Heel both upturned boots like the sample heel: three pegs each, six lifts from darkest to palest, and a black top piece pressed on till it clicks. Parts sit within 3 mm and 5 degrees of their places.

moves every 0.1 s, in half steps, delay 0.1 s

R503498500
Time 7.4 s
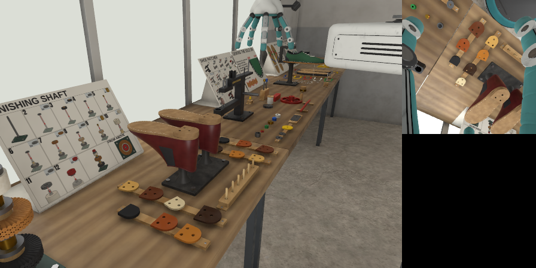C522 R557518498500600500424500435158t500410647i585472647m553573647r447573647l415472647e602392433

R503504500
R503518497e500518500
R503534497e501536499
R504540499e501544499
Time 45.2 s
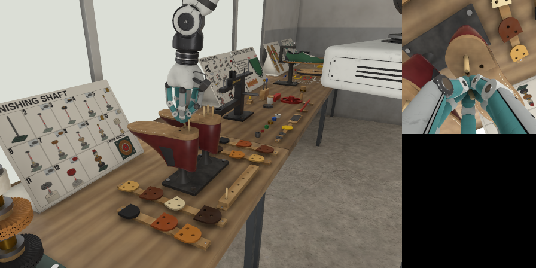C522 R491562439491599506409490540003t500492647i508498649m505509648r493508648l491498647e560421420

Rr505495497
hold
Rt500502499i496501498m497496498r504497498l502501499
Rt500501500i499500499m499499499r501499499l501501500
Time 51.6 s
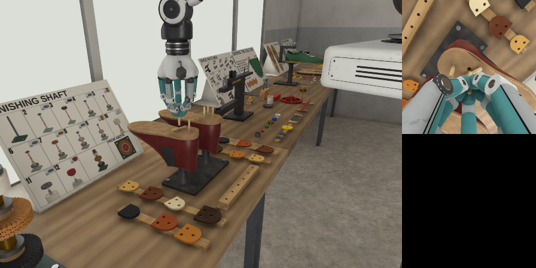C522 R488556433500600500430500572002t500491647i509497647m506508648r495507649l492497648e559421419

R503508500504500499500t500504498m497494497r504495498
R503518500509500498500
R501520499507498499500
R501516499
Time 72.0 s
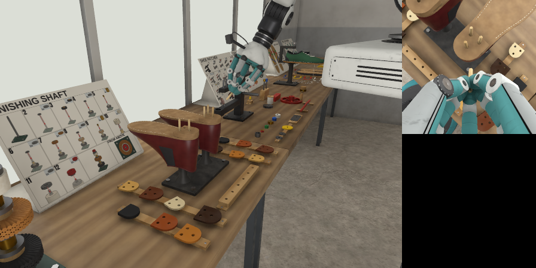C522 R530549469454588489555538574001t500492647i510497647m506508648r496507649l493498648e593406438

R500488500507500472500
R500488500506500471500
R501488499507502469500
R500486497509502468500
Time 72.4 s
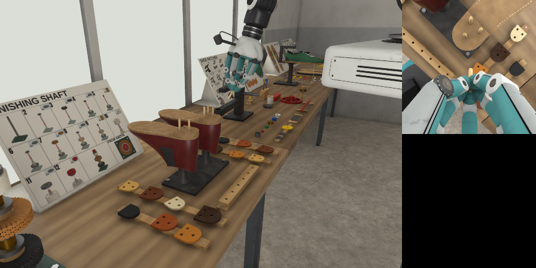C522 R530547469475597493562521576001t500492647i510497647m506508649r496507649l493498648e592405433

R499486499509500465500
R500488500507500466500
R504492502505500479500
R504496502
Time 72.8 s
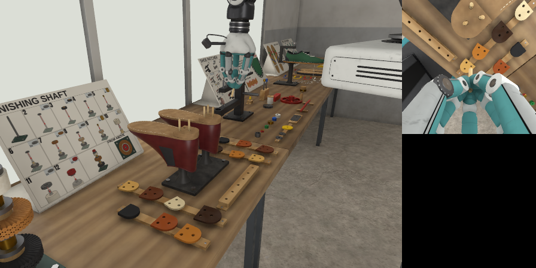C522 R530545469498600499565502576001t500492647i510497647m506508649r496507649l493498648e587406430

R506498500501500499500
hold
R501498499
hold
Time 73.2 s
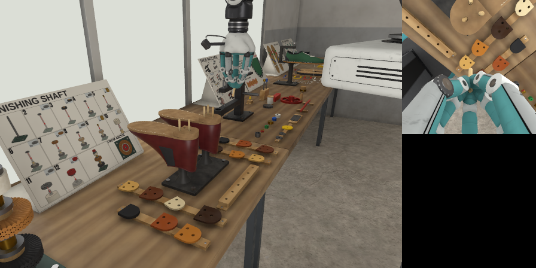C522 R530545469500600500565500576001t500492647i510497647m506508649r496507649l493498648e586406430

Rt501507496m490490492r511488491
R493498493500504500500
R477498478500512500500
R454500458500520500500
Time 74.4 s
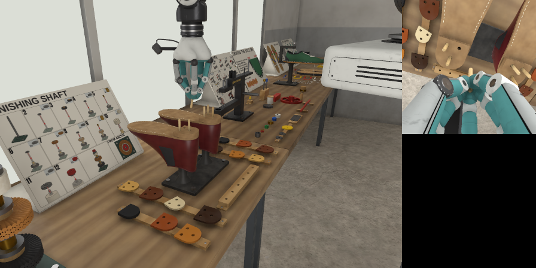C522 R496547440501600501592499539001t500492647i510497647m506508649r496507649l493498648e569414421

R486548488
R501534499500502503500
R506514500t501508496i492503496m490490492l512504493
hold
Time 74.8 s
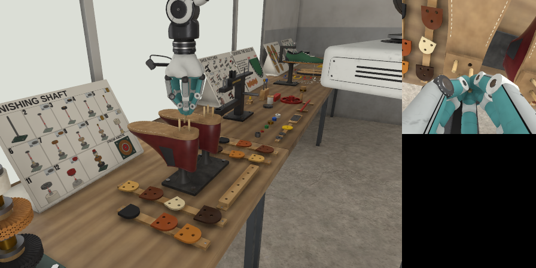C522 R493556438500600500594500535002t500492647i510498647m505508648r495507650l492498649e562420420

hold
R499502501495500494500
R494506503489500488500
R494508503491500490500
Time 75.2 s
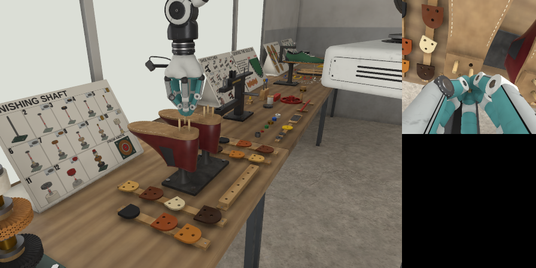C522 R492557438503600498594498535002t500492648i509498647m505508648r495507650l492498649e561421421

R497506503495500494500
R501502501497500497500
hold
Rt500509495i493502496m492490492
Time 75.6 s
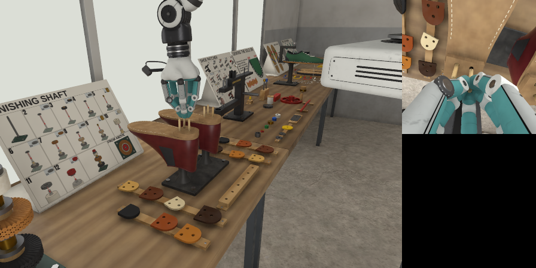C522 R491558438508600494594495535002t500492648i509498647m504508648r495507650l492498649e557424423

hold
hold
R503502500
R501506499
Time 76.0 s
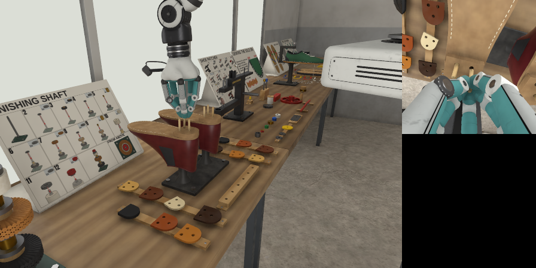C522 R491559438507600494594495535002t500492647i509498647m505509648r495507650l492498649e557424423

R500508500
R501510501
R503512503
R503512500m493490494r509487492
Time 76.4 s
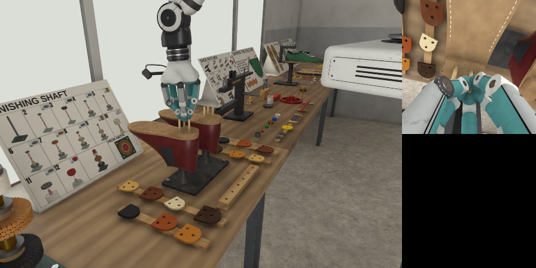C522 R491561438508600494594495535002t500492647i510498647m505509648r495507650l492498649e556426423

R503506500
hold
R503498500
Rm492490493r508487492
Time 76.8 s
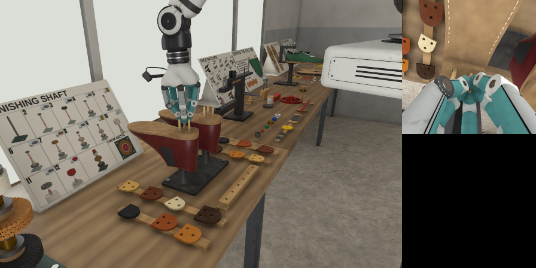C522 R491562438507600494594495535001t500492647i510498647m505508649r496507650l493498649e555427424

Rt500507496i494501497m494493495r507490494l510503494
Rt500502499i498500499m498497498r502496498l504501498
R503496500t500499500i501500500m501500500r500500499l500500499
Rr499501498l499500499
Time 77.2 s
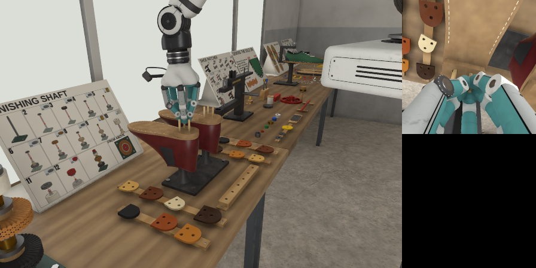C522 R491562438507600494594495535003t500491648i510498647m505509649r495508650l492498649e555427424

Rt500499500i501500500m500501500r499501498l499500499
Rm500501499l498500499
Rt500497499i503499499m502503499r498503499l497499499
R503494500t500494499i505498499m504505498r497505499l493498499
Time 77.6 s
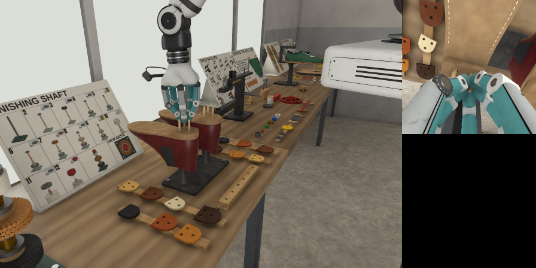C522 R491562438507600494594495535006t500490648i512498648m506510648r494509648l490497648e555427424

R503488500t500492499i508497499m505505499r496506499l492497499
R504470499504500504500t500491500i509496500m505506499r495507499l491497500
R504456499508500509500t500494500i506497500
R504450499508500512500i502499500m502502500r497503500
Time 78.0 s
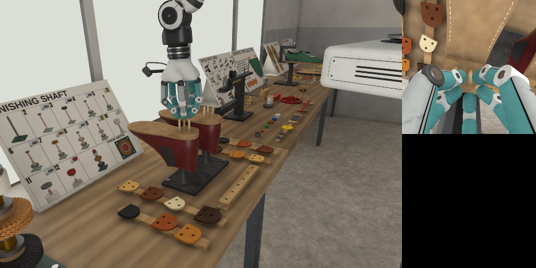C522 R491558438505600496594497535023t500480647i520494646m511516647r490515647l482495647e557425423

R504456499507500510500l499499500
R503474500
hold
hold
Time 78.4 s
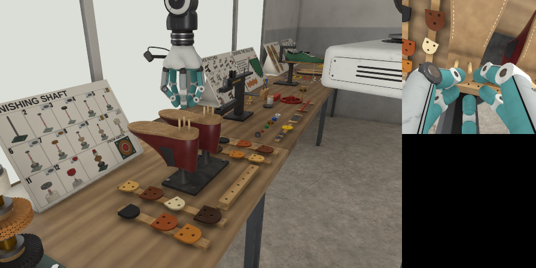C522 R491551438500600500594500535027t500479647i521494646m513517647r488517647l480493647e563418420

R503498500
hold
hold
R504498499
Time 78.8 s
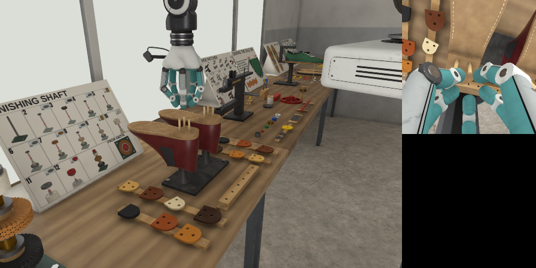C522 R491551438500600500594500535027t500479647i520494646m513517647r488517647l480493647e563418420

R504498499
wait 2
Rt500497501i504498502m502503501r498502501l495499502
Rt500480505i520493506m511516505r488516505l475492507
Rt500456506i555482504m526535506r474536506l440480502
Rt500445501i573476491m529540502r467545501l425475487
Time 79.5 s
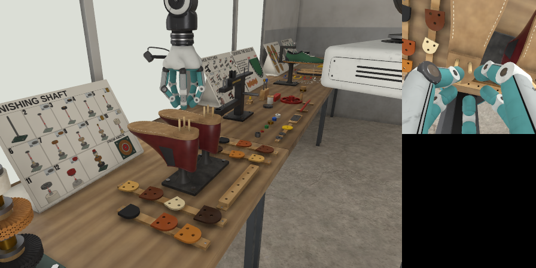C522 R491551438500600500594500535038t500472649i526491649m516522649r484522649l472491650e563418420

Rt500454495i566478479m529540495r471539495l434479476
Rt500474493i541487478r483524493
Rt500489496
Ri510497492l494498495
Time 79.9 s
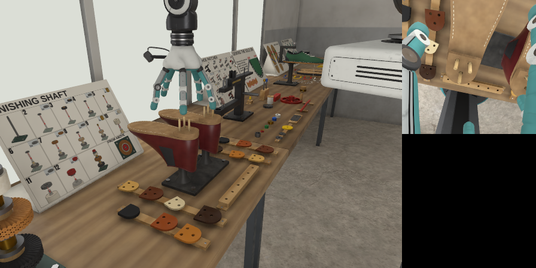C522 R491551438500600500594500535155t500413648i603466637m550568649r450569649l393465634e563418420

hold
hold
R511490482500494500500t500507500m498498499r502497500
R519484461500486500500t500510500m496495499r504494500
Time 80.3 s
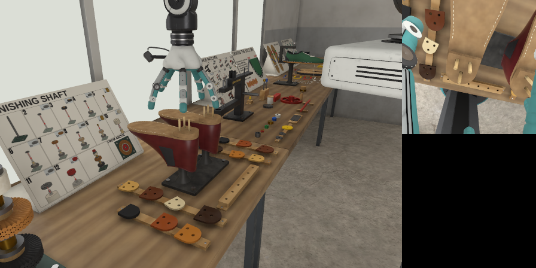C522 R491551438500600500594500535158t500410647i613463629m553573647r447573647l387464629e563418420

R528488435501476501500t500511500m495493500r505492500
R534498415501468501500t500509499m495492499r505492499
R538502404500464500500t500507500m494492500r506492500
R539504403499464499500t500505500m494491500r506492500
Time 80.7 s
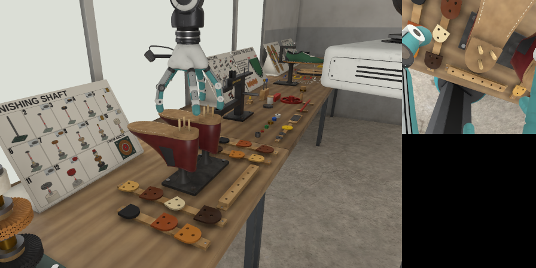C522 R496549425499600500587500550141t500423647i613463629m547564647r453564647l387464629e567414414

R540504404499466499500t500505500m494491500r506492500
R539508409500466500500t500505500m493491500r507491500
R532522422500468500500t500506500m493491500r507491500
R526542439497474500500t500507500m493491500r507491500
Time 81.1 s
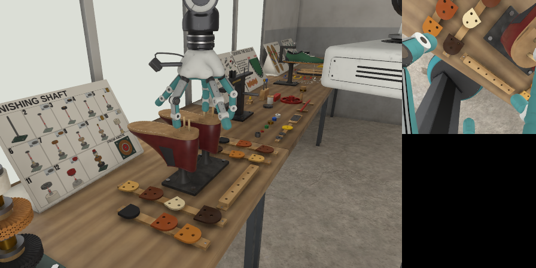C522 R504551404500600501570500571119t500430647i613463629m539553647r461554647l387464629e571411405

R518568460497486500500t500508500m494491500r507491500
R510588481t500508500m493491500r507491500
R505600493t500508500m497495500r503495500
R501602499t500508500m497496500r503496500
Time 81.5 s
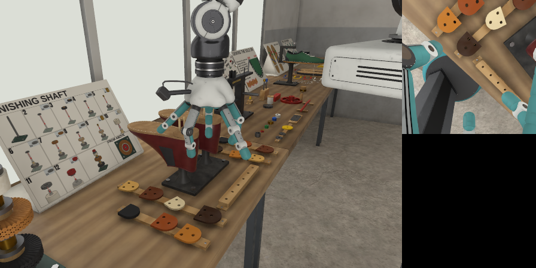C522 R507565394500600500561500579095t500439647i613463629m531543647r469543647l387464629e563417400

R503602500t500509500m498497500r502496500
R503602500t500505500m498497500r502497500
R503600500t500505500
R503592500t500503499m498498499r502498499
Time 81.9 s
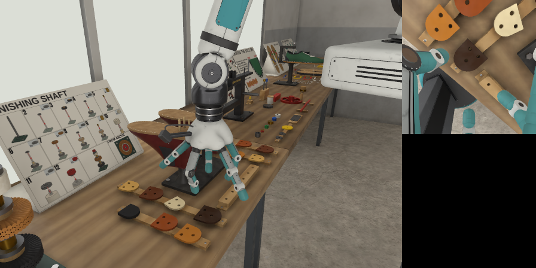C522 R507588394500600500561500579081t500449647i613463629m528539647r472538647l387464629e549433399

R503570500t500508498i498501502m495494498r505494498l503501503
R503546500t500502500i499500500m499500500r500500499l500499500
R503522500m501501501r499502501l500500499
hold
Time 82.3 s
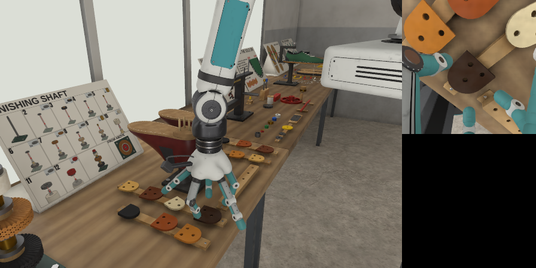C522 R507605394500600500561500579071t500455646i612464630m525535646r475534646l388464630e541446398

Rl499500499
Ri501500500m501501500l498499498
R503500500t500502500i501500500m499498500r501498500l497499497
R501516501t500505500m496495500r503495500
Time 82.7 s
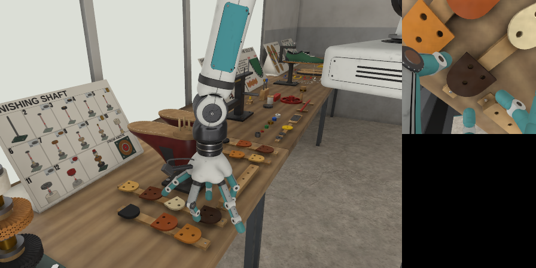C522 R507606394500600500561500579076t500454647i613463629m527537647r473538647l390464632e541446398

R501532501t500508500m494492500r505493500
R503524500t500510500m494491500r506491500
R501506499t500511500m493491500r507491500
Rt500499500m500499500
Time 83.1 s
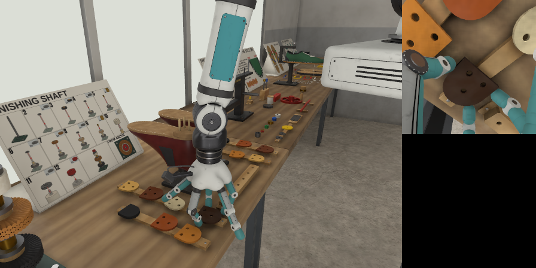C522 R507611394500600500561500579061t500461647i613463629m522531647r478531647l390464632e539451398

Rt500504498i499500501m498496498r502497498
Rt500508497i497501503m496493497r503496497l500500499
R501496501t500512496i493502506m495493497r502495497l504501503
R501476501i493502506l506502505
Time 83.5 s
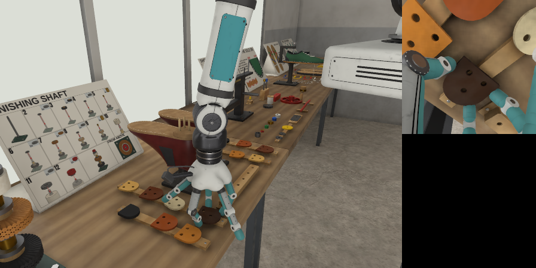C522 R507611394500600500561500579058t500461647i612464630m521529647r480529647l391464633e539451398

R503452500i494502505m496492497r503494498l504502503
R503424500i494502505l502501502
R503402500i494502505l501500501
R503392500500502500500
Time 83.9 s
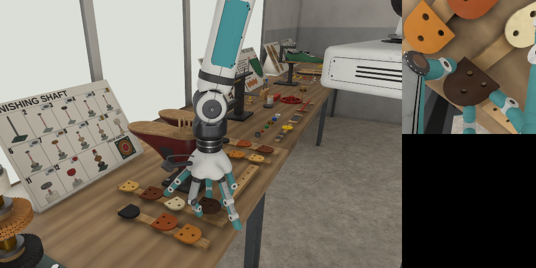C522 R507601394500600500561500579057t500462647i604466637m520530647r479529647l400468640e543442398

R503390500
R501390499501502499500
R501390501m498491497r502493498
R498392513
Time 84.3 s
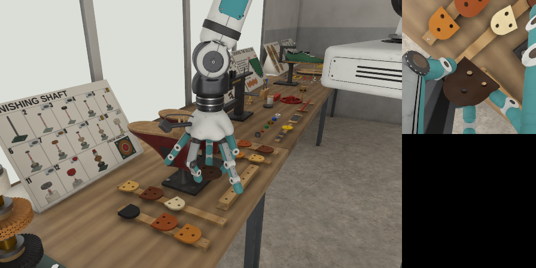C522 R507580394499600500562501579057t500462647i600467640m520530647r479529647l401468640e555424399

R493400528499502499500
R481428557499504499500
R470460583m496491497r502496498
R464488597501502499500
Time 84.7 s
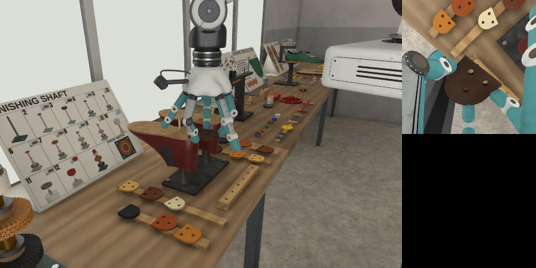C522 R505557401500600500563501577057t500462647i600467640m522529647r479528646l401468640e567413404

R465504602
R466510600
R470510595501502501500
R478506574
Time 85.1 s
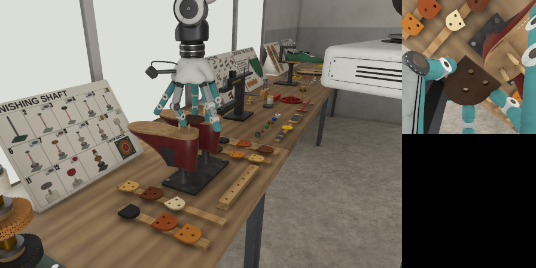C522 R497557423500600500564500577057t500462647i600467640m522529647r479528646l401468640e564417414

R485502549
R493500522m497491497r503497499
R500500506
hold
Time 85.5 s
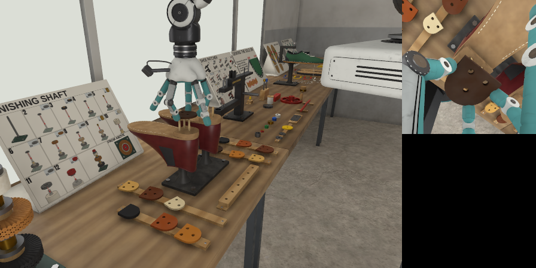C522 R493558434500600500565500576057t500462647i600467640m522529647r479528646l401468640e561420419

hold
R507504499501510504500
R511510498503518506500
R510512496
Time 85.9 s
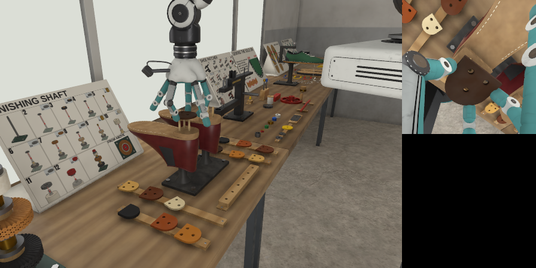C522 R493559434499600501567500574057t500462647i600467640m522529647r480528646l401468640e561420419

R506514497501504501500
R503524500
R503532500
R503528500
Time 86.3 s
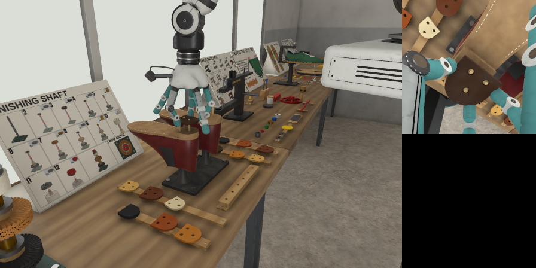C522 R494563434497600502571501570057t500462647i600467640m522529647r480528646l401468640e559421419

R503520500
R503508500
Rm495490497r501496500
hold
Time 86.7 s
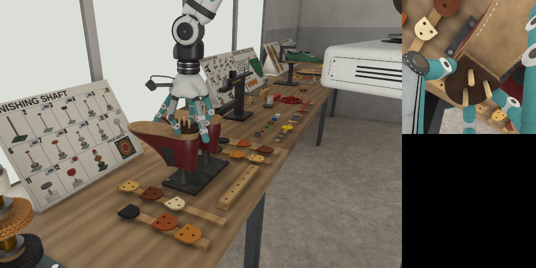C522 R494568434498600502571501570057t500462647i600467640m522529647r480528646l401468640e557424420

hold
hold
R503500500t500505498m498495498r501498499l499500500
Rt500501500m500499500r500500499
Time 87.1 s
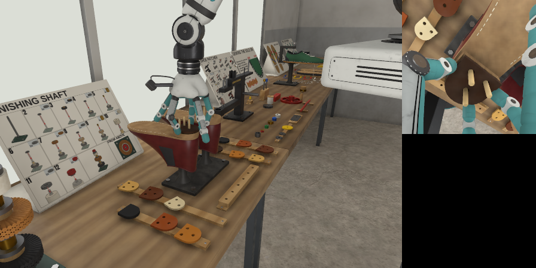C522 R494568434497600502571501570057t500462647i600467640m522529647r480528647l401468640e557424420

Rt500499500m500501500r500501500
Rm500501500r499501500
Rt500499500m501501500l501500501
R503494500r499501500
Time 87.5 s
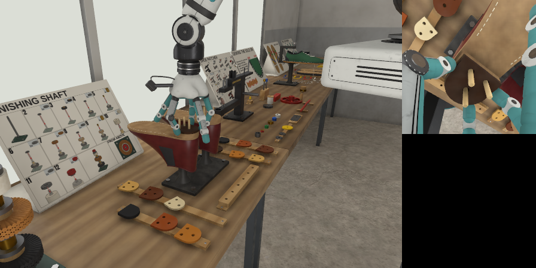C522 R494568434497600502571501570060t500461647i600467640m523531647r479529647l400468640e557424420

R503478500499500499500t500495500i501500499m503504500r497504500l499500500
R500458497t500493500i507498495m504505500r495507500l493498495
R489440491497496497500t500496500i508497494m503505499l491497493
R473436482497492497500i508497493l493498494
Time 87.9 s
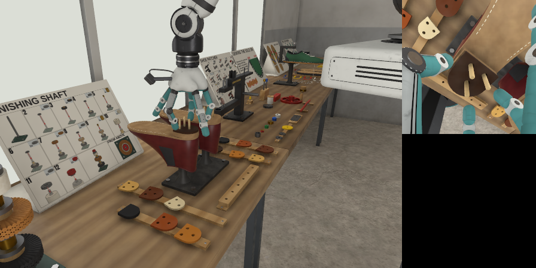C522 R493562434498600501571500571071t500455647i603467637m526535647r475534647l398467639e559422419

R447460465500488497500i506498495l496499496
R425492452501484499500l494498495
R418514448500480500500l494498495
R423526451499480501500i504499496l495498496
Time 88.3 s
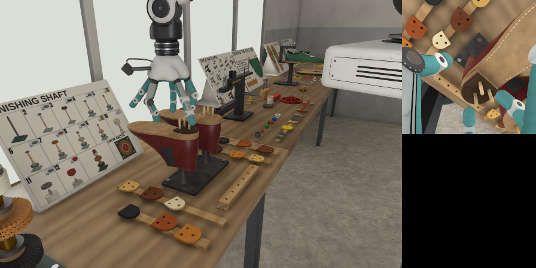C522 R480556426500600501563499578074t500455647i610464632m527537646r474536647l390464632e557424416

R444552464499486501500
R466578477
R485592489499498501500i504499496
R497598497i503499498
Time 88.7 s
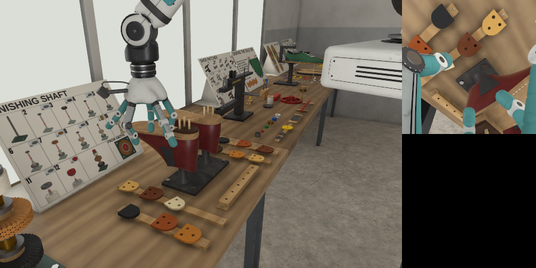C522 R468570419500600500556500583075t500455647i610464632m527537646r474536647l388463630e546437412

R503600500
R504598502501500501500i502499498
R504596502m500501500
R504592502
